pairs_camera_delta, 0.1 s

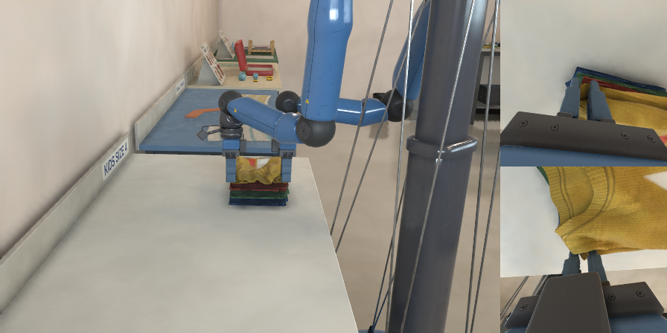R 108 32 1578, -1 97 23, 0 -23 97, 17. L -58 32 1566, -1 97 24, 0 -24 97, 17. Base. Camera 605, 2 -95 -31

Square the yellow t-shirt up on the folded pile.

R: position x=+0 y=+1 z=-3 rotation rx=-0.4 ry=+0.0 rz=+0.4 grip=+3 | L: position x=+0 y=+2 z=-3 rotation rx=-0.2 ry=+0.0 rz=+0.1 grip=+3
